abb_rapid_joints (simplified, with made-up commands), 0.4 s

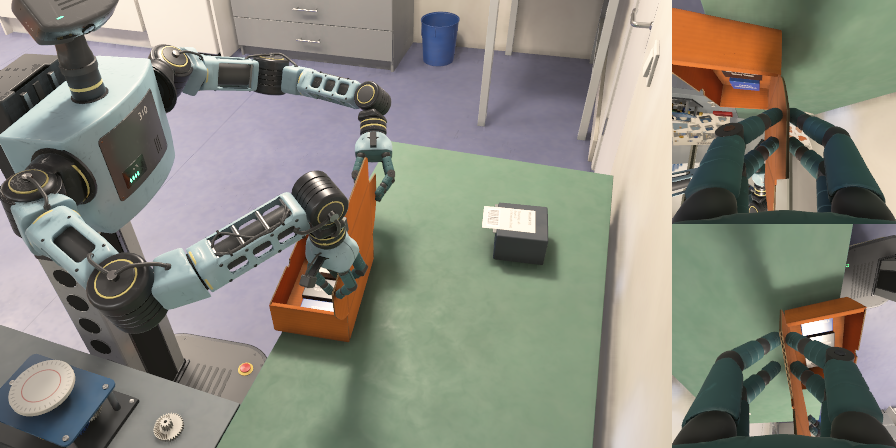R joints 82 34 -72 79 87 -94 -124, 557 -148 1003, 3 17 -99, -98 21 1, 2, tips 19 -9 131, 19 9 131, -19 14 131, -19 -12 131. L joints 53 52 -53 85 114 -63 -153, 557 157 968, 17 -80 -58, 98 21 -1, 2, tips 19 9 132, 19 -9 132, -19 -13 131, -19 9 131. Torso joints 698. Base. Camera 785 -839 1770, -23 72 -65, 97 25 -7
T_ROB_R: MoveAbsJ [82.1,34.3,-71.7,79.3,86.7,-94.3,-124.1], v10, fine, tool0;
T_ROB_R: g_MoveTo 2.4;
T_ROB_R: Set_thumb [18.9,-9.3,131.1];
T_ROB_R: Set_index [18.6,9.3,130.9];
T_ROB_R: Set_middle [-18.6,14.4,130.9];
T_ROB_R: Set_ring [-18.6,-11.6,131.0];
T_ROB_L: MoveAbsJ [52.9,51.8,-52.8,84.8,114.5,-63.5,-153.1], v10, fine, tool0;
T_ROB_L: g_MoveTo 1.5;
T_ROB_L: Set_thumb [18.6,8.6,131.7];
T_ROB_L: Set_index [18.6,-9.1,131.5];
T_ROB_L: Set_middle [-18.6,-12.8,131.5];
T_ROB_L: Set_ring [-18.6,9.1,131.4];
Set_torso [697.6];
Set_base [0.0,0.0,0.0];

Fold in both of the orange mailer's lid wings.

T_ROB_R: MoveAbsJ [81.6,35.5,-71.4,82.4,85.6,-93.3,-115.7], v40, fine, tool0;
T_ROB_R: g_MoveTo 0.6;
T_ROB_R: Set_thumb [18.9,-10.8,131.4];
T_ROB_R: Set_index [18.6,3.7,130.9];
T_ROB_R: Set_ring [-18.6,-3.8,131.0];
T_ROB_L: MoveAbsJ [50.3,56.4,-53.2,93.4,110.8,-54.6,-144.0], v100, fine, tool0;
T_ROB_L: g_MoveTo 0.5;
T_ROB_L: Set_thumb [18.6,-15.3,117.3];
T_ROB_L: Set_index [18.6,24.9,108.1];
T_ROB_L: Set_middle [-18.6,22.0,109.5];
T_ROB_L: Set_ring [-18.6,-24.3,109.1];
Set_base [0.2,-0.1,0.0];
